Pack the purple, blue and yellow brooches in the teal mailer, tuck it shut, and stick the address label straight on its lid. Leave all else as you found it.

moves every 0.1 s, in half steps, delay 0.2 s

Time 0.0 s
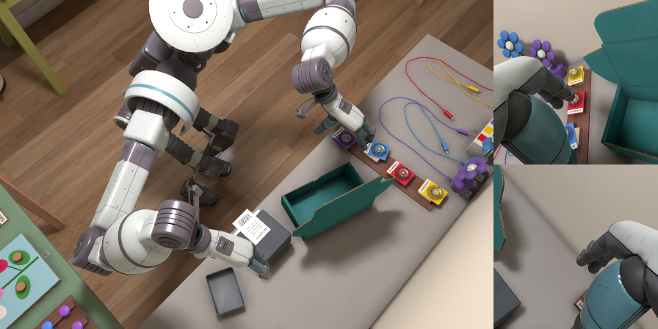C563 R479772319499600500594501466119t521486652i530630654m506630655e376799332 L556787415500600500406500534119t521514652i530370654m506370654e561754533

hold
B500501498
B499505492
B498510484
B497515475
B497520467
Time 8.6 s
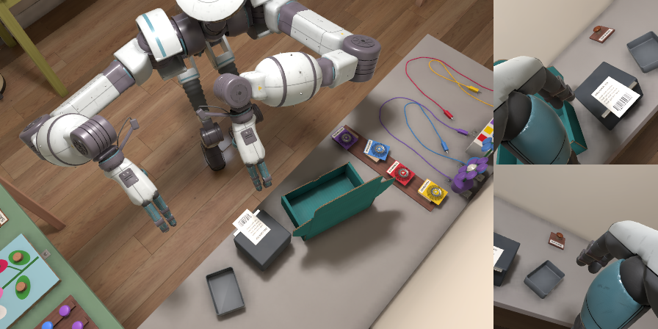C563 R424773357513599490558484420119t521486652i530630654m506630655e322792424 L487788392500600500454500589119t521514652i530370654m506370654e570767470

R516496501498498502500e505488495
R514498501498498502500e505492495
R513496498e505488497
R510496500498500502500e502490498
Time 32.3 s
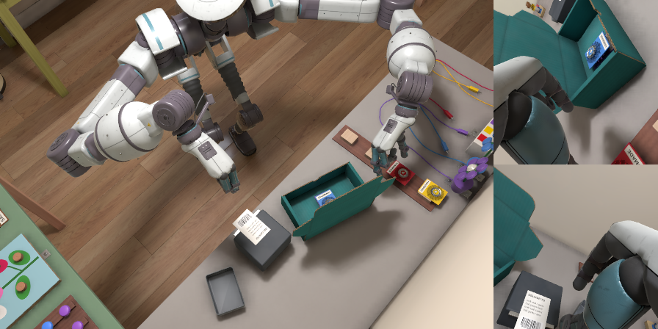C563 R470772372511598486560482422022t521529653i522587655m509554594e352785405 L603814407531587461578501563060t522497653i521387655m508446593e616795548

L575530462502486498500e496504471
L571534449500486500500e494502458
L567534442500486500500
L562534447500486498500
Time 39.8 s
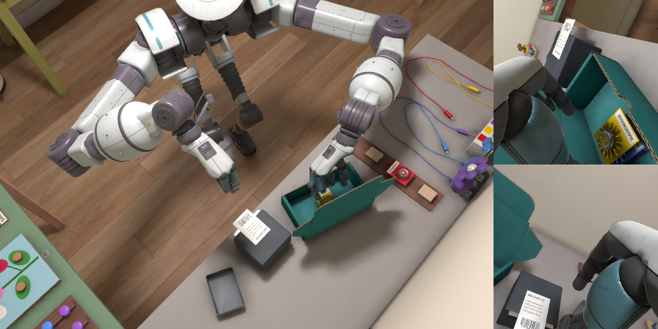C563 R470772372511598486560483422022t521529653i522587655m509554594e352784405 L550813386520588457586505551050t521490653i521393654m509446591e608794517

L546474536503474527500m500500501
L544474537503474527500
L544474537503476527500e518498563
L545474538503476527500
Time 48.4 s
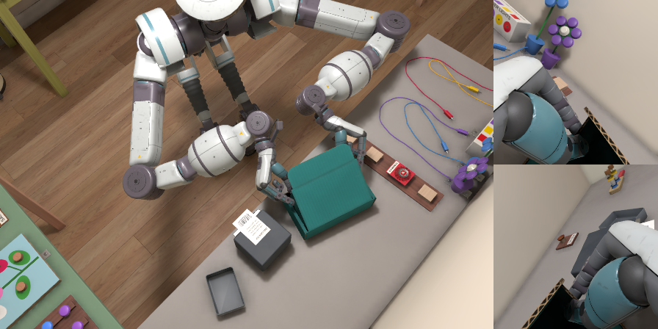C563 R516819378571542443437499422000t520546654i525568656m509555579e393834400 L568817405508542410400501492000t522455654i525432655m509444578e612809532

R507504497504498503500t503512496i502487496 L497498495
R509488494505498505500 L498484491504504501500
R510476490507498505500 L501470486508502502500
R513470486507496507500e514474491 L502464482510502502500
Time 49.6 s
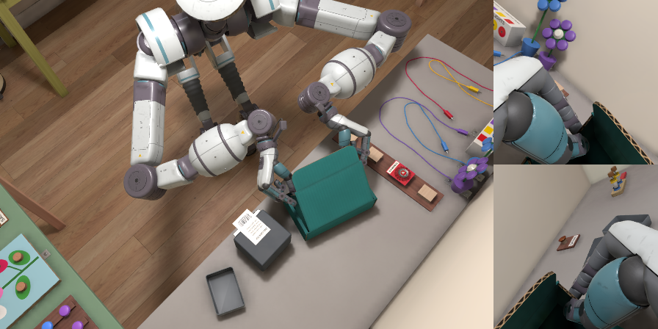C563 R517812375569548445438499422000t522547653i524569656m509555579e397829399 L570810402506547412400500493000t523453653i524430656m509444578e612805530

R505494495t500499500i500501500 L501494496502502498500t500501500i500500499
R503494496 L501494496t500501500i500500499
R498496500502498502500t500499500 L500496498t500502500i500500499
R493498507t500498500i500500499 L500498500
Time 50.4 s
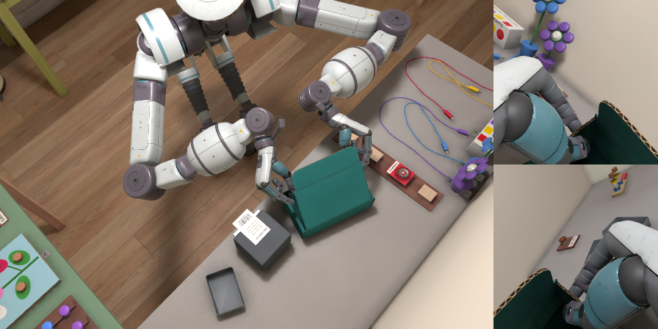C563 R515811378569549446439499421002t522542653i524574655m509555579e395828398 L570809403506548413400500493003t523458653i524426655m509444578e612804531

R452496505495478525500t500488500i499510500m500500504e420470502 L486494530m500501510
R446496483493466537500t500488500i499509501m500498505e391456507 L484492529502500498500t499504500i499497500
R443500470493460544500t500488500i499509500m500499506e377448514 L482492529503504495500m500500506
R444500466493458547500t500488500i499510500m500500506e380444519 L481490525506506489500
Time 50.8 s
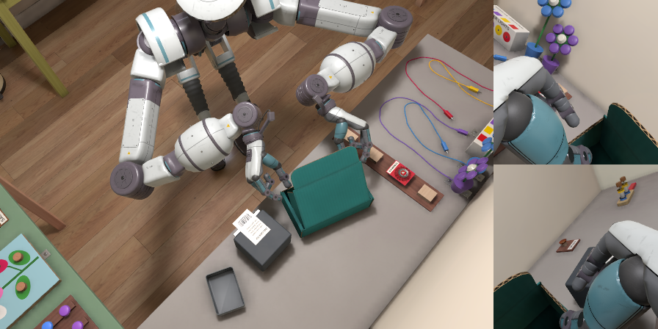C563 R506810380567558454452487413022t522529653i523587654m509554586e381822399 L567807409506548413400501494017t522468653i523415654m509446589e613802533

R450498465493456547500t500488500i499510500e391444523 L477488522509510484500m500500502
R467498461493456547500t500489500i499510500m500501502e416450520 L474490517513512478500
R485494454491456545500t500494500e446452514 L473490515513514476500
R506492448491456545500t500498500 L471488513515516475500
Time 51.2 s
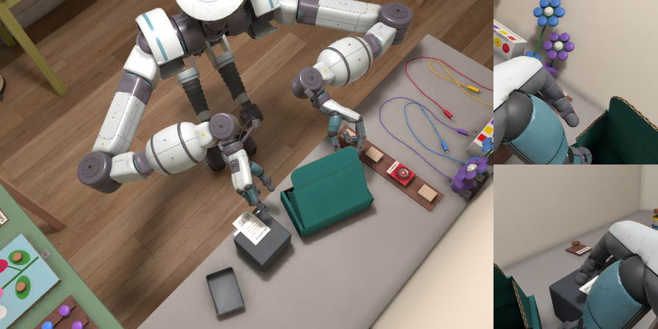C563 R496811374556577469486472405042t521515653i521599655m509554592e360811402 L562805413506553415401512500017t521468653i523415654m509446592e613799534

R519488447493456545500 L471490513515516475500
R527488446493458545500 L471488513516516473500
R527488446491458545500 L469488512516516473500e501472496
R529490447491456543500 L468484508513518474500e499470496
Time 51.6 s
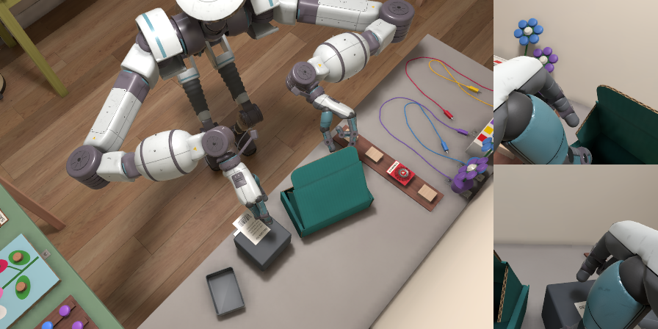C563 R498810364536591479525468409046t521513653i521603654m509555593e360803401 L556803416508561421405530513017t521468653i523415654m509446592e613795533

R531490447492454539500 L467482504513518474500e494468489
R541496449494448531500 L462478494515516475500
R547500450496444522500 L460472484516516473500
R552506453499440514500 L458472473516516473500
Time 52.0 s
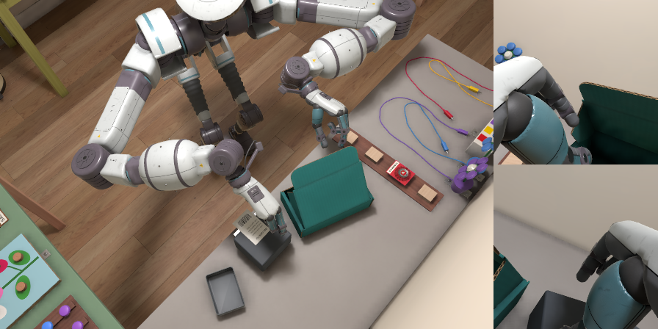C563 R504809354516597482562476425046t521513653i521603654m509555593e369795398 L549800417511567427415545528017t521468653i523415654m509446592e612789530

R556506454502438511500 L457468469515518475500e480456457
R558504455502438511500 L456466467515518475500e480452457
R558504455502438511500 L456464467513518474500e478456457
R561508461502438511500 L458468467513516474500
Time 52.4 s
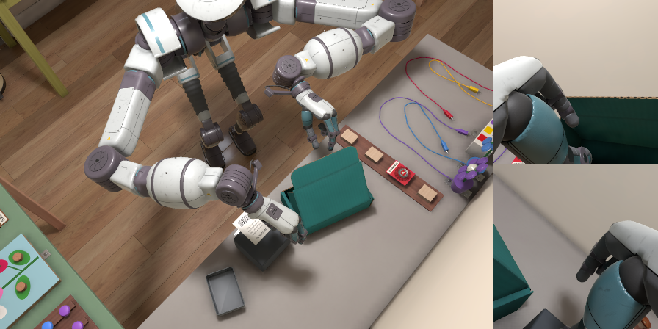C563 R514810344512599489590484459046t521513653i521603654m509555593e382795395 L541793411516572433429556543017t521468653i523415654m509446592e609780521

R565510472502438509500 L462466466513516476500
R574516498502438511500 L466468467513514478500e478460467
R583520525502440511500 L472468468510514480500e480460476
R587524544502440513500 L480470469507512483500e483464482
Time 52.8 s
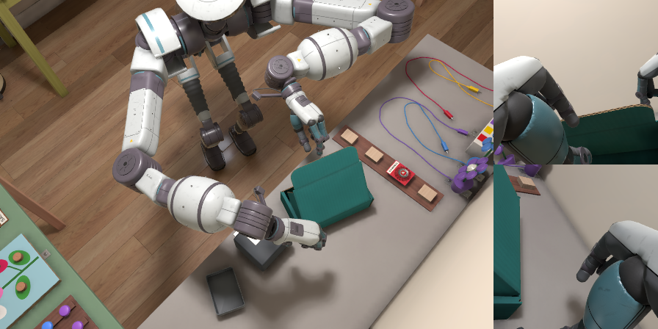C563 R527812339508600496600492502046t521513653i521603654m509555593e407795393 L533787404523576439445562556017t521468653i523415654m509446592e604772512

R582528547500446510500 L488474469507510485500
R564536539500458508500 L492476468507508487500
R540548526501472506500 L492478468507508487500
R518552514499482504500 L491478472504508489500
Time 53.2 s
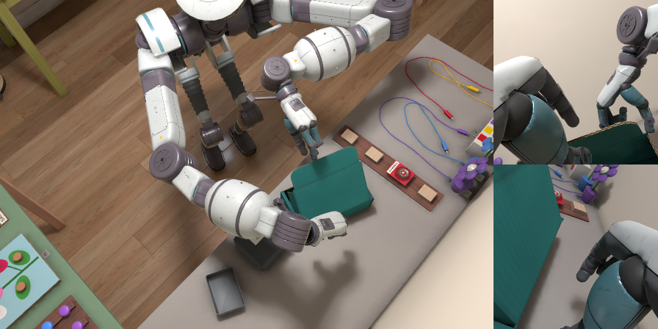C563 R544818349503600500592498539046t521513653i521603654m509555593e433793397 L530781398527576442457564563017t521468653i523415654m509446592e600765508

R508550510500490502500e512516502 L490482478504506493500
R505536507500494502500 L495488487503504495500
R505524507 L500492492
R503512505500498500500
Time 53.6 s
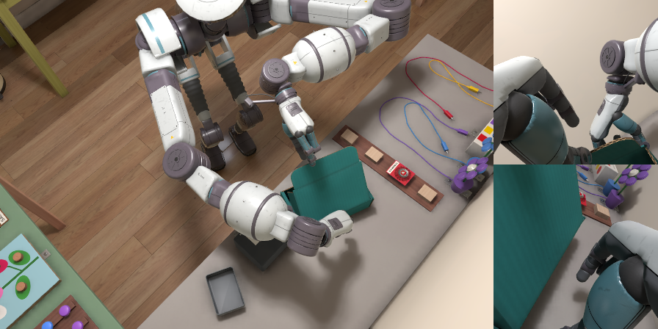C563 R546828351500600500588500547046t521513653i521603654m509555593e437796398 L528778393530577443464564567017t521468653i523415654m509446592e598763506

hold
L498500500
hold
hold
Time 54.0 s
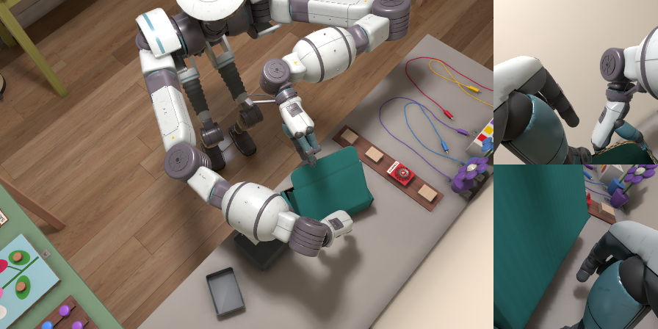C563 R546829351500600500588500548046t521513653i521603654m509555593e438797398 L529777393530577443464564568017t521468653i523415654m509446592e598762506

hold
R500498500
hold
hold
hold
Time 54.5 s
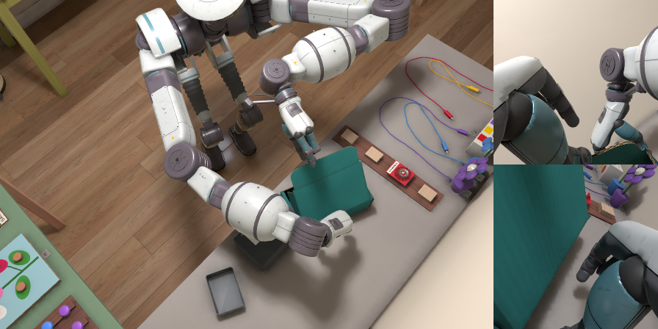C563 R546829351500600500588500548046t521513653i521603654m509555593e438797398 L529777393530577443464564568017t521468653i523415654m509446592e598762506

R497500504500502500500 L499502504500502500500
R495500507500504500500 L498504510500504500500
R490500510500504500500 L497504514500506500500
R487498514500506500500 L498504518500506500500e507498518
R487498516500506500500 L498506520500506500500
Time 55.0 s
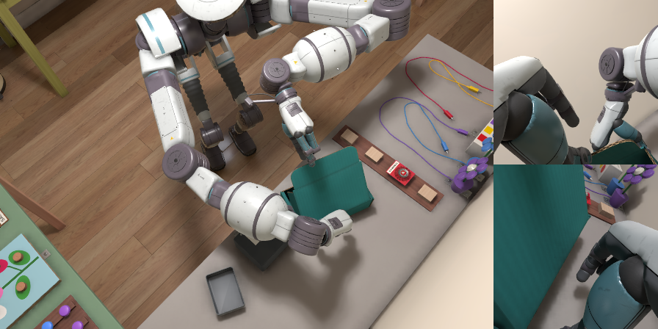C563 R546829352500600500588500547046t521513653i521603654m509555593e435798398 L528778394529577443465564568017t521468653i523415654m509446592e599763507

R489498516500506500500 L496504520500506500500
R489500512500506500500 L497504514500504500500
R492500509 L498504510500504500500
R495500503502502500500
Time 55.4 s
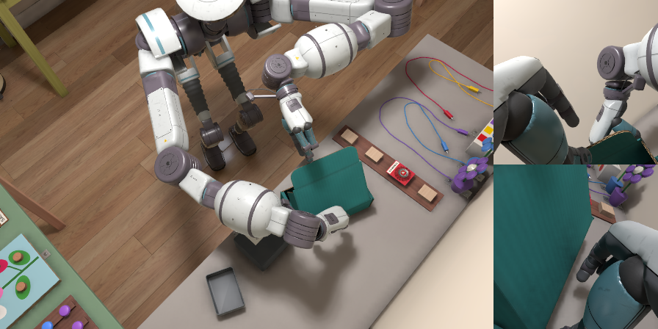C563 R543828355500600499590500543046t521513653i521603654m509555593e428800396 L527779398527576441468565569017t521468653i523415654m509446592e601764511

R500500502 L500500502
hold
L500500500
L500502498t500498500
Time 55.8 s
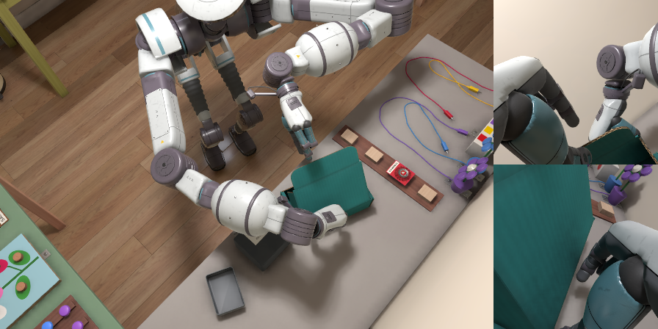C563 R542829356500600500591500542046t521513653i521603654m509555593e427800396 L527779399526576441469565570017t521468653i523415654m509446592e602764512

R498500502 L503510495495500497500t500495500i500504500
R497500504 L507522487487500495500
R497500505 L510534480479500492500t500496500
R499500506 L511542476474500489500t500496500i501504500e506542491
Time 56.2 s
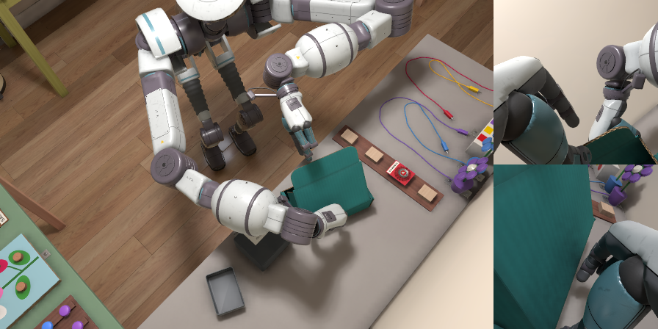C563 R542828357500600500591500542046t521513653i521603654m509555593e427800396 L528781397527573438470568567012t521464653i523418655m509446592e602766511

L508540479476500489500t500496500i501504500e504538491
R500500502 L506530483481500492500t500496500e504534491
L504516491489500496500t500496500i500504500e503520495
Lt500496500i500504500
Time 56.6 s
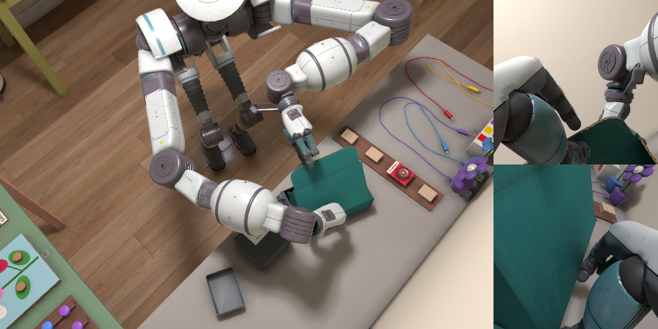C563 R542829358500600500591500541046t521513653i521603654m509555593e426801396 L530788392532561427475579556006t522460653i524422655m509446592e603774509

Lt500496500
Lt499496500i500504500
Lt499496500i500504500
Lt500496500
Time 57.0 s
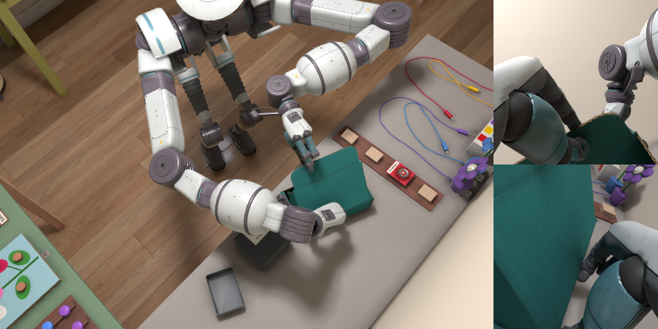C563 R542828358500600500591500542046t521513653i521603654m509555593e426801396 L530788392533559426476581554000t522455653i524426655m509446592e603775509

Lt500496500i500504500
Lt500495500i500504500
Lt500498500i500504500
Lt501496499i501504499
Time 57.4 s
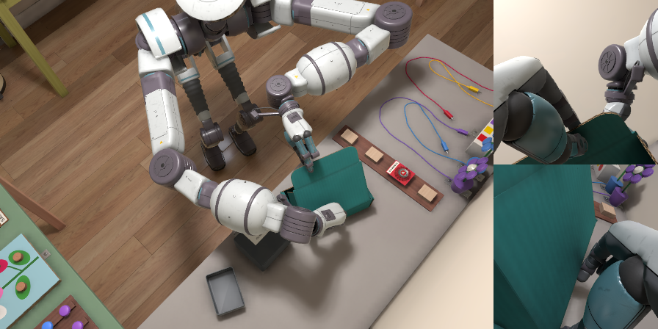C563 R542828358500600500591500542046t521513653i521603654m509555593e426801396 L530788392533559426476581554000t521452654i524430655m509446592e603775509

L500502500496500497500t501489496i502510496m500500497
L500506502481500492500t502482493i503517493m500501496
L497512504462500484500t502482493i503517493e502544490
L496518507451500478500t502482493i503518493m500500496e502556488
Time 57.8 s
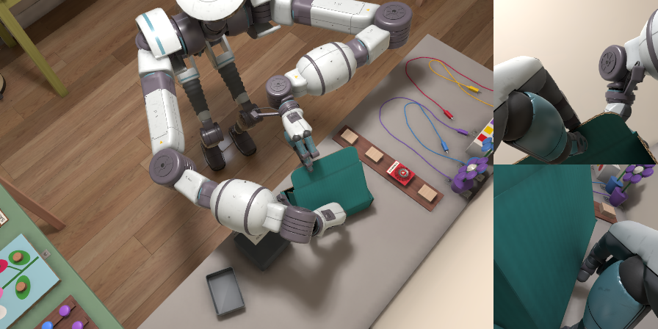C563 R542828358500600500591500542046t521513653i521603654m509555593e426801396 L530788392534554423478584550000t522450653i525431655m509446590e603777509

L496524509447500477500m500500496e497560483
L494532511451500480500t502483494i503519493m500500496e496558481
L494538509458502483500m500500496e493556482
L498538502474500489500e493542484
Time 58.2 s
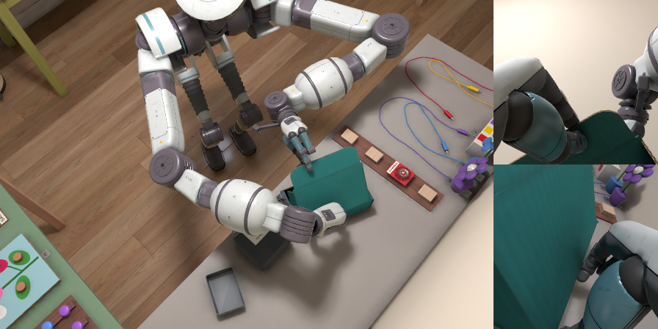C563 R542829358500600500591500542046t521513653i521603654m509555593e426801396 L530791394540520411491598518000t521449653i524430655m509446585e603788506

L504538493487500493500t502485494m500500496e494528489
Ri501500500 L507542487e494522491
L507550483e497522493
Ri502499501 L510550480t502486495m500499498
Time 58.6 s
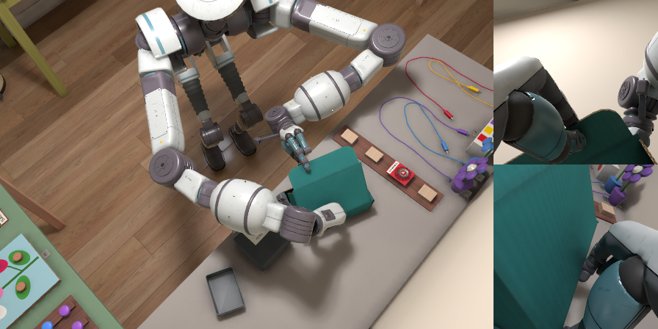C563 R542828358500600500591500541046t520513653i520604654m509555593e426801396 L529796395540506408497600505000t521446651i524428656m509446581e602794504

Rt502499500 L511542476
L507524483
Rt503499500i503498500 L504514489t502482493i503519493m500499499
Rt502501500i502500500
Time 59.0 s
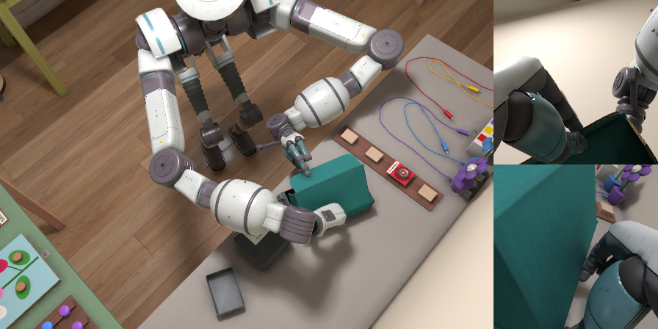C563 R542828357500600500591500540046t520513653i520604655m509555593e426800396 L530803392540505408497600505000t521450653i524429655m509445579e601798503

Rt502505500i502496500m500500498
Rt501506500i501495500m500499496 L506510491
Rt501503500i501497500 L506512491t502486495i503514495
Rm500500496 L506522489t501495499i501505499
Rt501500500 L507532487t500501500i500499500
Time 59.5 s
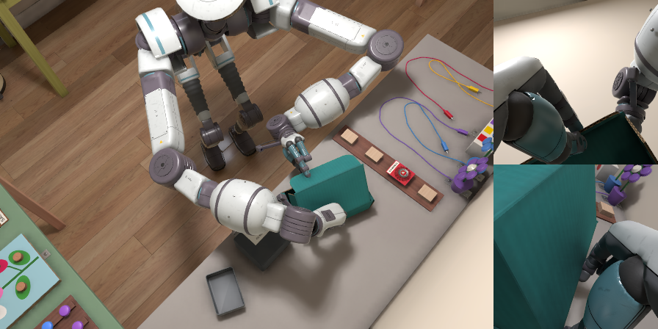C563 R542828357500600500591500541043t520515653i520603654m509554590e426801396 L530803392540505408498600504000t521450653i524429655m509444579e601799503

Ri501498500 L507534483e495508493
Rt501499500m500500501 L510528482t500499499
Rt501499500i501499500 L509520485t500498499i500503499
Rm500500502 L505514493t500500499i500502499
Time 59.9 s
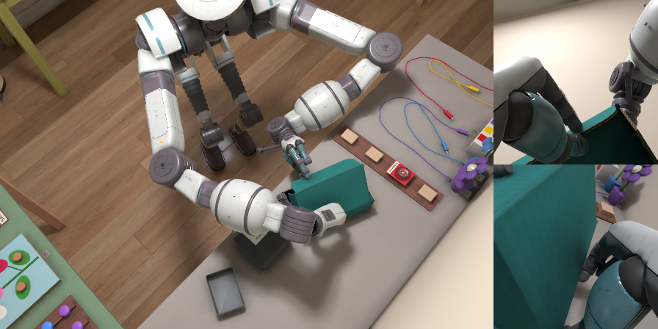C563 R542828357500600500591500541044t520515653i520603654m509555587e426800396 L530808391540506408497600505000t521455654i524424656m509444579e601801502

Rm500500502 L502504502504498501500t500504499i500500498m500501503
L498494512508498502500t501509498i500498497m500500505
L494484519513500505500t500514498i499494497m500503507
Rm500500501 L491474523517500507500t500513500i498490498m500501508e509472514
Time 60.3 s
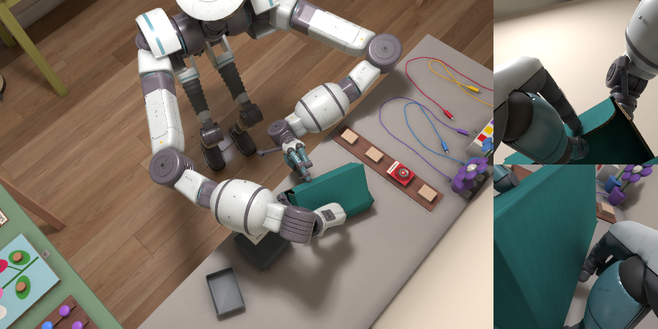C563 R542828358500600500591500541044t520514653i520603654m509554590e426801396 L530809391540507409497600506004t521457653i523420656m509445580e601801502

L491462523522500511500t500511501i498488499m500499506e507460514
Rt501499500i501500500m500500503 L491456523528500514500t500508501i498487499m500499507e507452516
L491462525532500515500
L492480519521500508500i500500501
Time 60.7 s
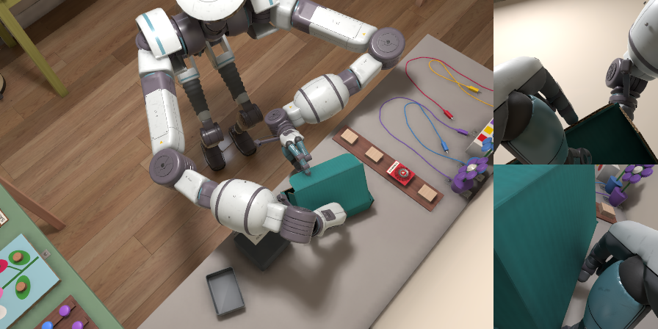C563 R542828358500600500591500541044t521514653i521603654m509554591e426801396 L529804395539521410491598519024t521472653i522408653m509446589e603794506

Rt500499500 Li500505502
L500502500502500500500
Ri500501501
Li500501500
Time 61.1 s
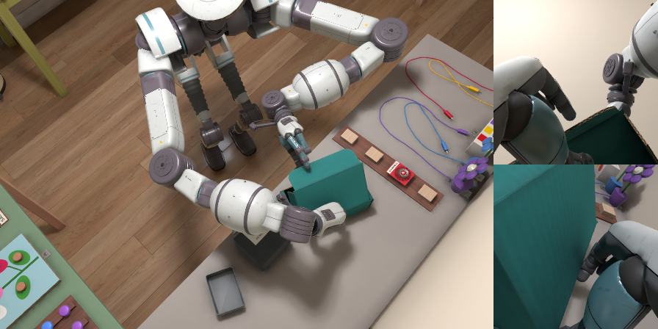C563 R542828358500600500591500541045t522513653i521603654m509554593e426801396 L527800398538534414486594531029t521476653i521406654m509446593e604791507

L500498502500500500500
Ri500499500 L497484504517500507500e503502507
L494462509540498516500e506502509
L496446507553498523500e505484507
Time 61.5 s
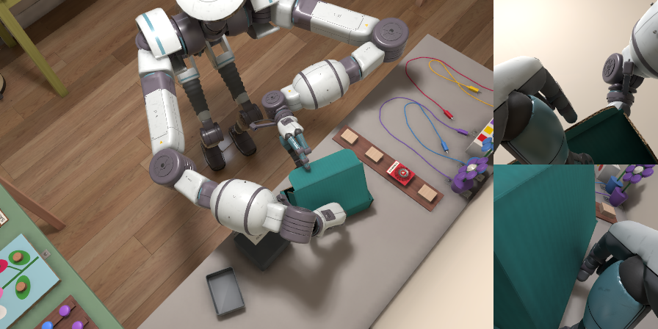C563 R542828358500600500591500542046t522513653i521604655m509554593e426801396 L527800398538535414486594532029t521476653i522408655m509446593e604791508

L501442496555500523500e498456500
L509446477553502523500e491438494
L516460462555500523500e487440485
L520472449555500523500e482450476
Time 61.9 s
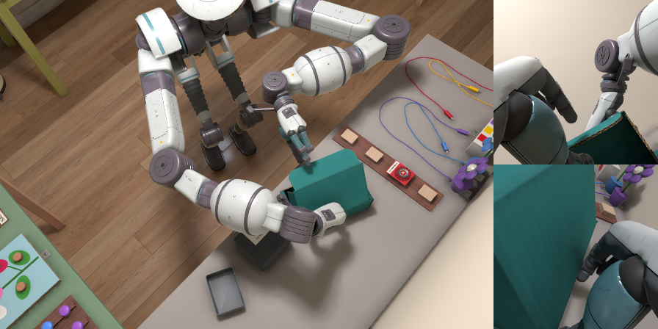C563 R542828358500600500591500542045t521513653i521603655m509554593e426800396 L527791399530568433472573562029t521476653i522408655m509446593e603784508

L524480442553500523500e476458467
Ri500500499 L524486444549500522500e473464462
L520490451543500519500
L515494466530500514500
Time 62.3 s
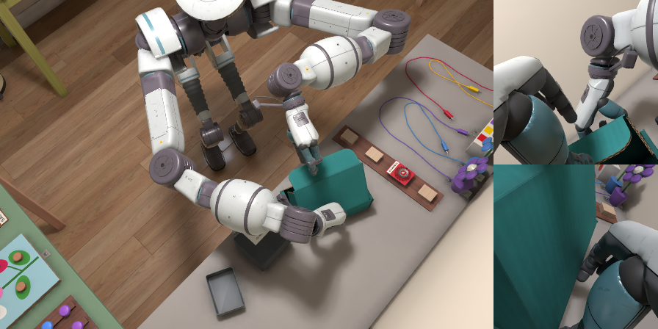C563 R542828358500600500591500542045t521513653i521603655m509554593e426800396 L531787390517592464463540584029t521476653i522408655m509446593e599774501

L507498483513500507500
hold
hold
L502500502500500500500
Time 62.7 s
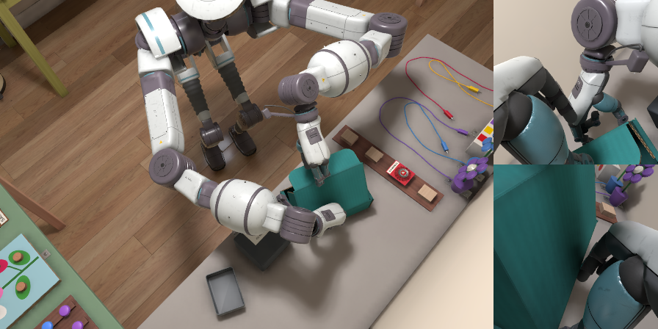C563 R542829358500600500591500542045t521513653i521603654m509554593e426800396 L533786384508598481460520590029t521476653i522408655m509446593e595772497

L500500500
hold
L501510496505500503500
L504528489521500508500
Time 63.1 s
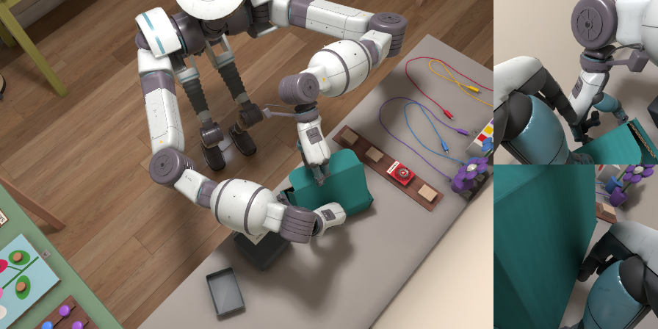C563 R542828358500600500591500542045t521513653i521603654m509554593e426800396 L533786385508598481461521590029t521476653i522408655m509446593e595772497

L505544485530502512500
L502548488528502512500e488510479
L502548498519500508500
L499546506
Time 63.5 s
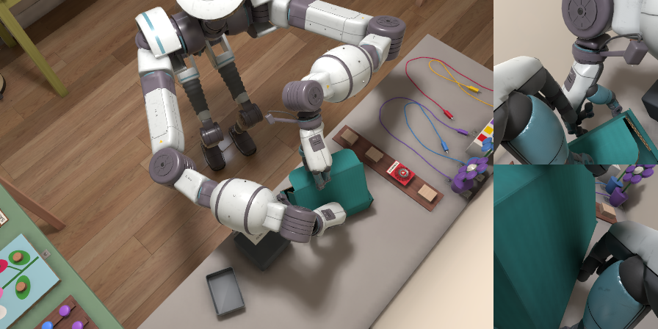C563 R542828358500600500591500542045t521513653i521603654m509554593e426800396 L533792383502600496461505592029t521476653i522408655m509446593e593774493

L499548504
L500546498
L504542491
L507532487
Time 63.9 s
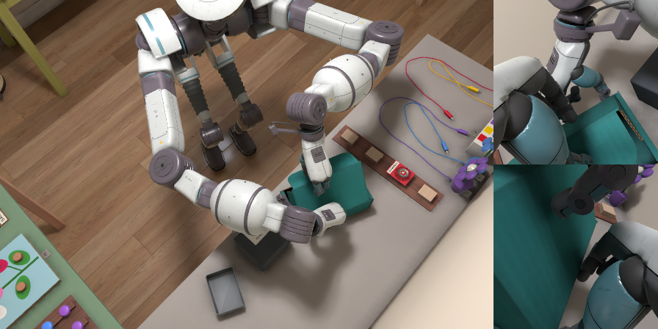C563 R542828358500600500591500542045t521513653i521603654m509554593e426801396 L533801384499600501460498592030t521477653i522408655m509446593e594779493

Ri500500501 L506526491493500496500
L502528502481500492500t500496500e516512522
Ri501499501 L497534514472500488500t500494500
L495536515468500487500
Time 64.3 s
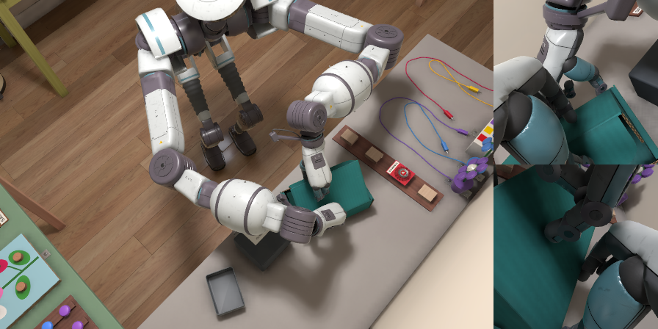C563 R542828358500600500591500541046t521513653i521604654m509554593e426800396 L534807382501600499460502592033t521480653i522408655m509446593e595782494

Ri501498500 L495536515474500489500t500492500
L496534511483502493500t500492499
L498530508500500500500t500492499
Ri502498500 L502524502517500507500
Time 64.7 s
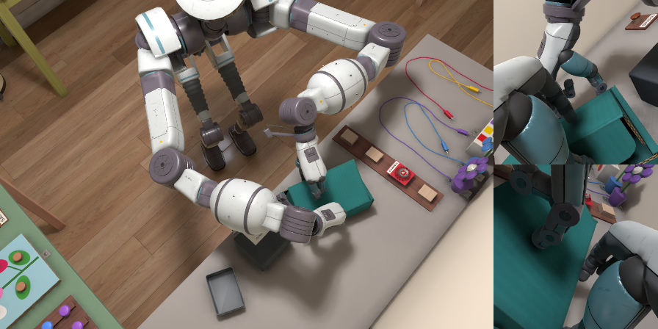C563 R542828358500600500591500541046t521513653i521604655m509554593e426800396 L533813385509598480461522590031t522479654i522408655m509446593e599787499

L503520496530500512500t499493499e486490479
L504524493538500516500t500494499i501503500e481490472
L504524491538500516500t500492499i501507500m500500498e480494469
L504522491530500512500t500490498i501508499m500501496e483500474
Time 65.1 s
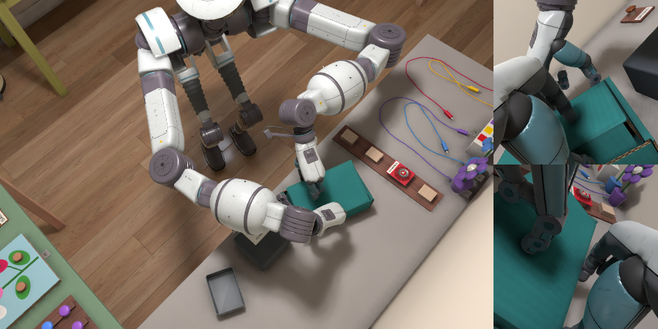C563 R542828358500600500591500541046t521513653i521603654m509554593e426800396 L532817387504600492461509591032t522479654i521406654m509446593e597786497

L504518493521500508500t500493499i500506499e487500481
L500510498511500504500t500503500i500498500m500500502
L498506502505500503500m500500503
Lt500505501i500496501m500499503
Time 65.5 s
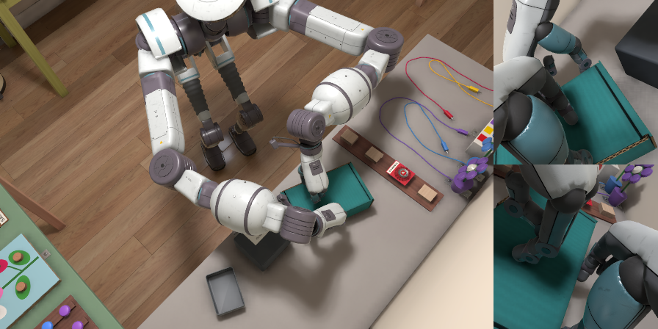C563 R542828358500600500591500541046t521513653i522603655m509554593e426801396 L533820386496600509461490591021t522471652i522411654m509447589e595786493

L500506500i500497501
Ri500499500
Li499496501
R500498500t500504500i500496500 L502500500t500496500i500501500
R500488498t500507500i500493500 L507488505t500494500i500504500
R501474496t500510500i500490500 L518474512502504500500
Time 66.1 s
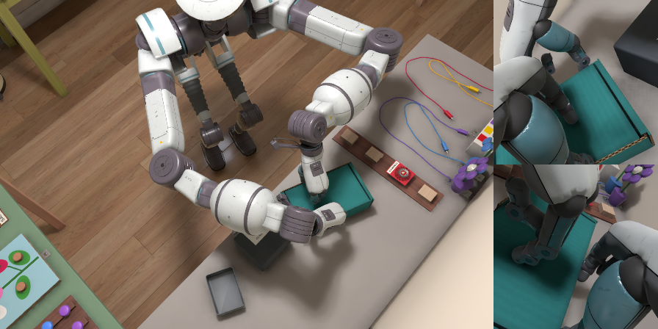C563 R542828358500600500591500541046t521513653i521603654m509554593e426801396 L532820386495599510461489591028t521476653i522409655m509446593e595786493

R498456498500502498500t500511500i500489500 L530456522500510500500t500498500
R488446500499506496500t500501500i500498500m500500499 L541454529496520501500t500494499i501507499m500500498
R464446505496516487500t500504500i500495500m500500498 L551464533494530501500t500501500i500500501m499500500
R439456510496526481500t500499500i500498500m499500500e376514485 L555474531494538501500t500497499i500504499e539506569
